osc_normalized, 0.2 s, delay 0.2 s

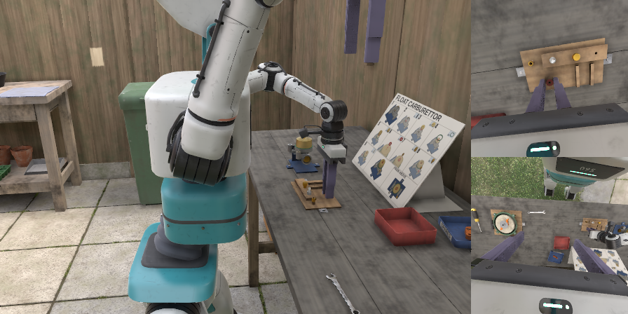R 360 -94 1342, 0 0 -100, 0 100 0, 128. L 401 247 876, -1 0 -100, -9 100 0, 21. Base. Camera 107 -919 1437, 1 94 -35, 100 -2 -2

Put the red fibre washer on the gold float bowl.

[0.000, 0.000, 0.000, 0.000, 0.000, 0.000, -1.00, 0.000, 0.000, 0.031, 0.000, 0.000, 0.000, 0.77, 0.000, 0.000, 0.000]
